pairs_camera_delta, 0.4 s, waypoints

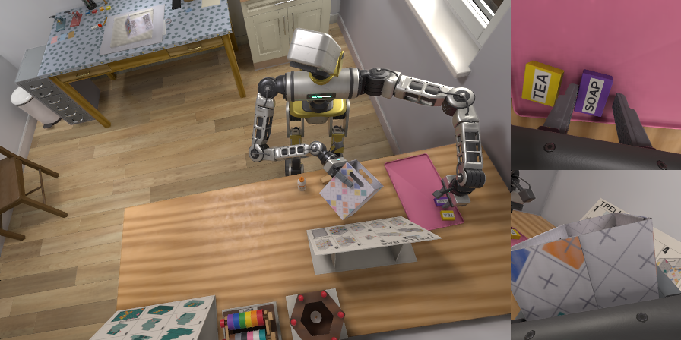R 385 47 1057, 58 65 -49, -72 13 -69, 80. L 756 119 1103, 16 43 89, -5 -89 45, 43. Base. Camera 1178, -16 -43 -89

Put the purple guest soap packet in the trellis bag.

R: position x=+0 y=+0 z=+0 rotation rx=-0.1 ry=-0.1 rz=-0.1 grip=-2 | L: position x=+2 y=+4 z=+8 rotation rx=+0.1 ry=+0.2 rz=+0.4 grip=-5 | base forward=+0 left=+0 turn_left=+0.0
